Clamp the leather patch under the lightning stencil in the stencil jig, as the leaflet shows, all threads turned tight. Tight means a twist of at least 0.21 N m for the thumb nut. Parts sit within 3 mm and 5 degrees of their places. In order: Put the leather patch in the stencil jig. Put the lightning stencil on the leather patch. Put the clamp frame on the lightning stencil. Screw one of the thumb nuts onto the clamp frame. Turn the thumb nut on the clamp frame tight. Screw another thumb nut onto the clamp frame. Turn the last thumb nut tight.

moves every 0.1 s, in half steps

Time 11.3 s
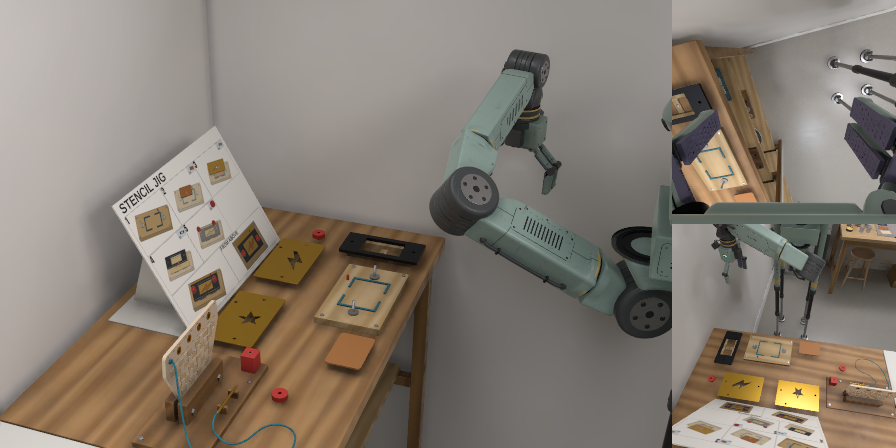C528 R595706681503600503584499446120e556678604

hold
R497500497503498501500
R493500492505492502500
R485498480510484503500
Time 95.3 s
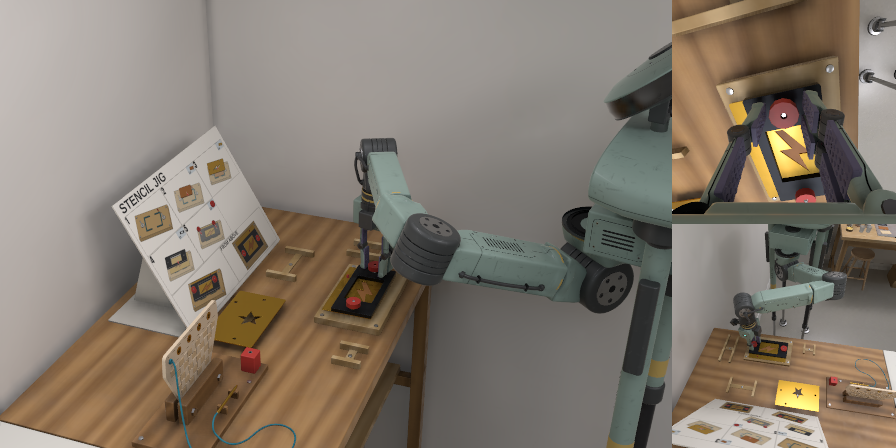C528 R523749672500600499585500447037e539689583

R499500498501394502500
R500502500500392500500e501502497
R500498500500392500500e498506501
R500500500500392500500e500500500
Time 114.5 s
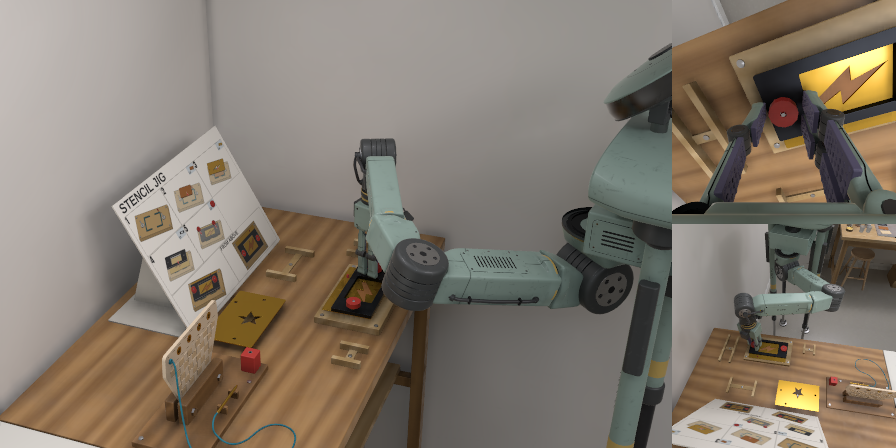C528 R522749672500600500439500421037e535702584

R500500500501396502500
R500500500500394500500
R500500500500394500500
R500500500500394500500e512462497
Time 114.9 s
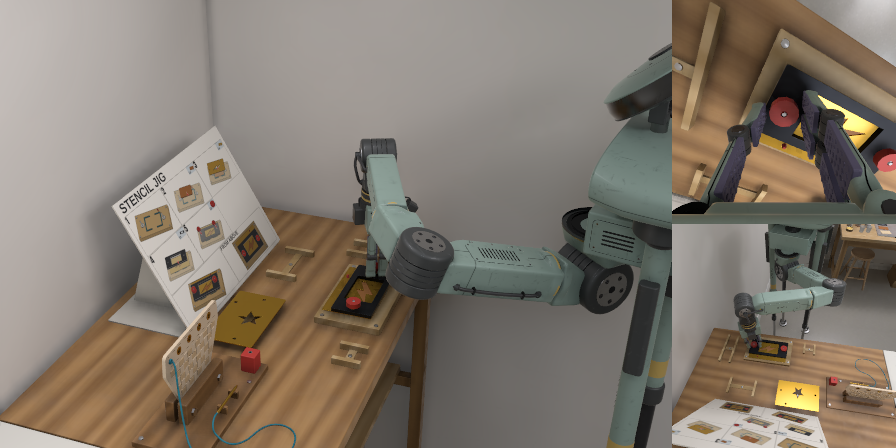C528 R522749672500600500514500401037e537696583

R502500499500396500500
R500498500500396500500
R500500500501396502500e504490500
R500500500501394502500e499504498
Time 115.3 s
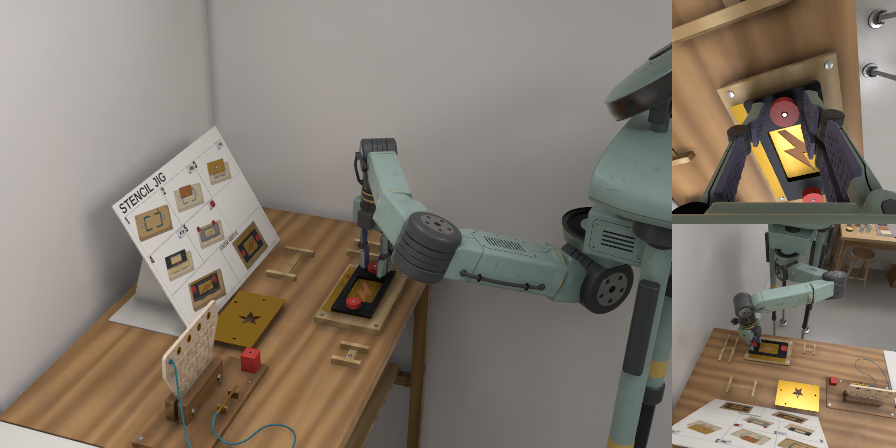C528 R522749672500600500586500450037e539689583

R500500500500396500500e500500500
R500500500500396500500e498504501
R500500500500394500500
R500500500500394500500e500500500
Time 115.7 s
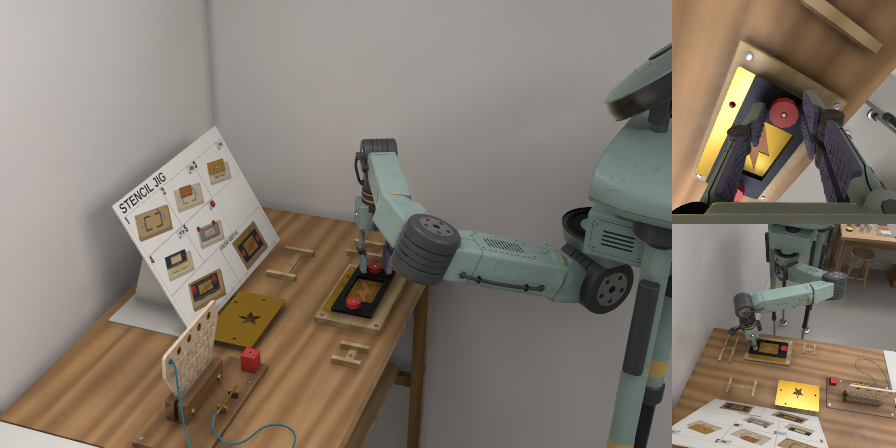C528 R523749672500600500596500527037e539689583

R500498500500394500500e499504498
R500500500500394500500e500500500
R500500500500396500500e497506499
R500500500500394500500
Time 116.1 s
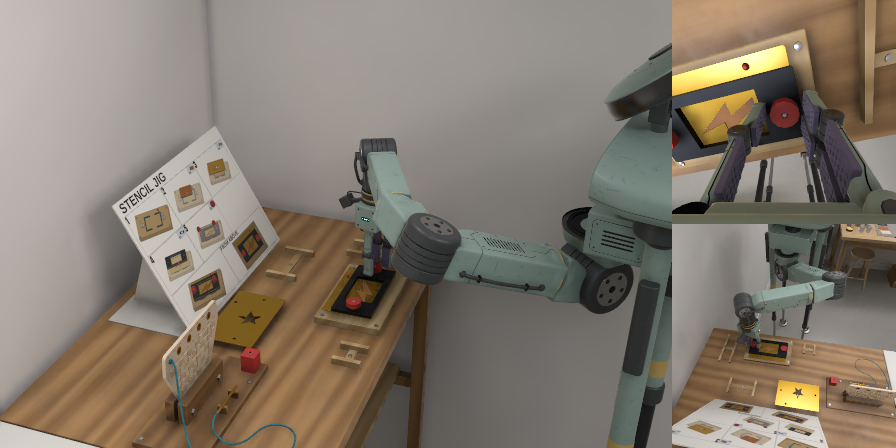C528 R523748672500600500547500588037e539690583

R500500500500396500500e502498499
R500500500500396500500e499506498
R500502500500396500500e500500500
R500500500500398500500e497506499
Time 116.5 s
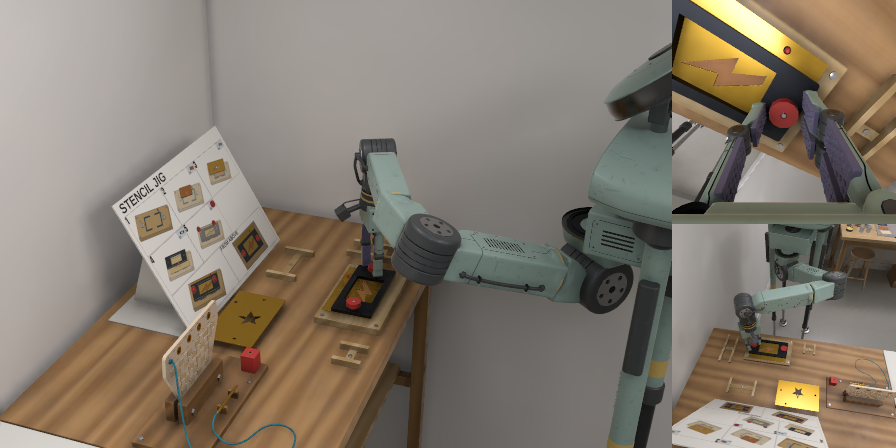C528 R522749672500600500469500595037e539690583

R500500500500412500500
R500500500500430500463
R500500500500458500500e503492501
R500500500500480500500
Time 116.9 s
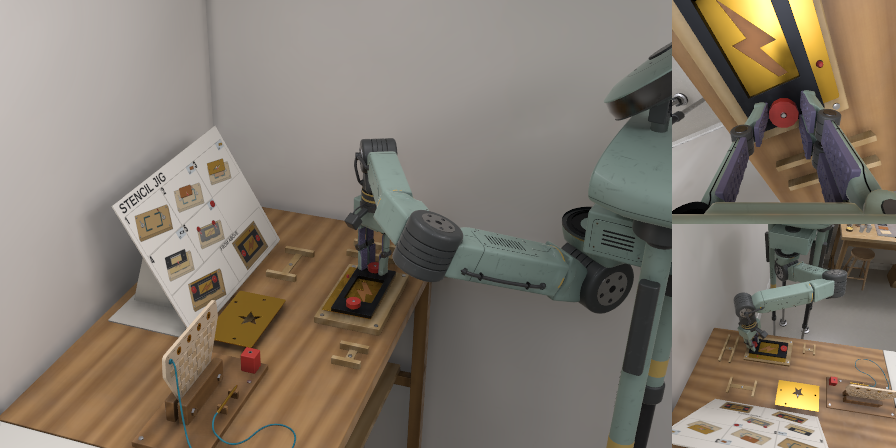C528 R523749672500600500426500567029e539688583

R500500500500492500500
hold
hold
R500500500500546500500
